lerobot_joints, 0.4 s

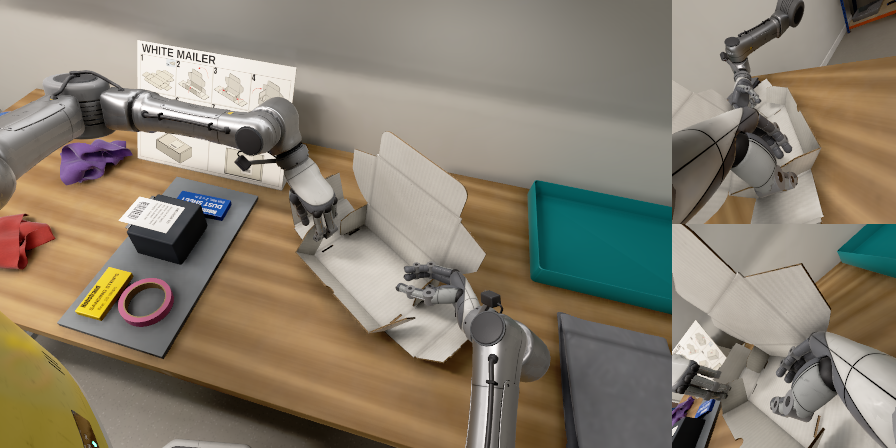R joints 32 29 -28 89 90 -56 40, 638 -31 90, -42 86 -28, 89 34 -29, 30, tips 15 27 135, 25 73 135, 7 73 135, -11 44 71. L joints 47 59 -52 113 88 -59 -34, 578 188 97, 6 3 -100, -6 100 3, 29, tips 15 -28 135, 26 -73 135, 7 -73 135, -11 -44 71. Torso joints 762. Base. Camera 233 -254 754, 45 48 -76, 75 -66 3
{"right_j1.pos": 32.3, "right_j2.pos": 28.8, "right_j3.pos": -27.8, "right_j4.pos": 89.1, "right_j5.pos": 90.2, "right_j6.pos": -55.9, "right_j7.pos": 40.3, "right_grip.pos": 29, "right_thumb_x.pos": 14.7, "right_thumb_y.pos": 27.3, "right_thumb_z.pos": 134.6, "right_index_x.pos": 25.3, "right_index_y.pos": 73.2, "right_index_z.pos": 135.2, "right_middle_x.pos": 6.9, "right_middle_y.pos": 73.1, "right_middle_z.pos": 135.2, "right_ring_x.pos": -10.6, "right_ring_y.pos": 43.5, "right_ring_z.pos": 71.0, "left_j1.pos": 46.9, "left_j2.pos": 59.2, "left_j3.pos": -52.4, "left_j4.pos": 113.1, "left_j5.pos": 87.7, "left_j6.pos": -59.1, "left_j7.pos": -33.7, "left_grip.pos": 28, "left_thumb_x.pos": 14.8, "left_thumb_y.pos": -28.1, "left_thumb_z.pos": 134.6, "left_index_x.pos": 25.6, "left_index_y.pos": -73.5, "left_index_z.pos": 135.3, "left_middle_x.pos": 7.2, "left_middle_y.pos": -73.5, "left_middle_z.pos": 135.5, "left_ring_x.pos": -10.7, "left_ring_y.pos": -43.8, "left_ring_z.pos": 71.2, "t1.pos": 761.9, "forward.pos": 0.0, "left.pos": 0.0, "turn_left.pos": 0.0}

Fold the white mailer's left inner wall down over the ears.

{"right_j1.pos": 32.2, "right_j2.pos": 28.5, "right_j3.pos": -27.8, "right_j4.pos": 87.8, "right_j5.pos": 91.1, "right_j6.pos": -56.6, "right_j7.pos": 40.9, "right_grip.pos": 29, "right_thumb_x.pos": 14.6, "right_thumb_y.pos": 26.6, "right_thumb_z.pos": 134.3, "right_index_x.pos": 25.3, "right_index_y.pos": 73.3, "right_index_z.pos": 135.3, "right_middle_x.pos": 4.8, "right_middle_y.pos": 75.1, "right_middle_z.pos": 136.0, "right_ring_x.pos": -11.6, "right_ring_y.pos": 43.4, "right_ring_z.pos": 71.8, "left_j1.pos": 45.5, "left_j2.pos": 58.1, "left_j3.pos": -53.3, "left_j4.pos": 111.7, "left_j5.pos": 86.1, "left_j6.pos": -57.9, "left_j7.pos": -35.0, "left_grip.pos": 28, "left_thumb_x.pos": 15.0, "left_thumb_y.pos": -28.1, "left_thumb_z.pos": 134.6, "left_index_x.pos": 25.6, "left_index_y.pos": -73.5, "left_index_z.pos": 135.3, "left_middle_x.pos": 7.1, "left_middle_y.pos": -73.6, "left_middle_z.pos": 135.5, "left_ring_x.pos": -10.7, "left_ring_y.pos": -44.0, "left_ring_z.pos": 70.9, "t1.pos": 761.3, "forward.pos": 0.1, "left.pos": -0.1, "turn_left.pos": 0.0}
